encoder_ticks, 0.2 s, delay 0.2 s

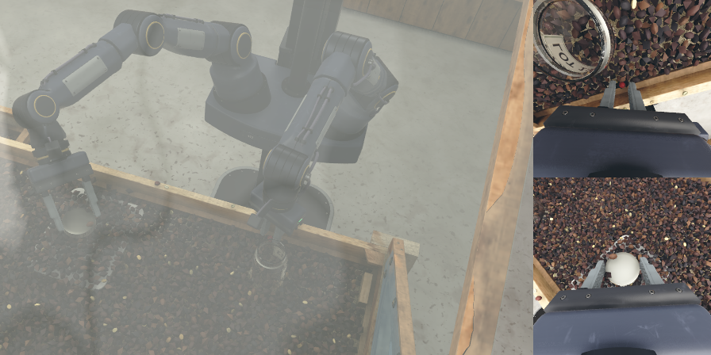R joints 14 52 0 32 24 72 -70, 729 -300 100, 49 53 -69, 74 -67 0, 63. L joints -35 55 -36 54 9 82 166, 594 69 40, 0 0 -100, -40 -91 0, 22. Torso joints 520. Camera 1331 124 1113, -63 -8 -77, -26 96 12
2208,2634,2044,2410,2316,2866,1251,63,1655,2671,1643,2659,2149,2977,3932,22,520

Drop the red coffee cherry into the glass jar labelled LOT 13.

2208,2634,2044,2410,2316,2866,1251,51,1655,2675,1645,2677,2151,2954,3931,22,520
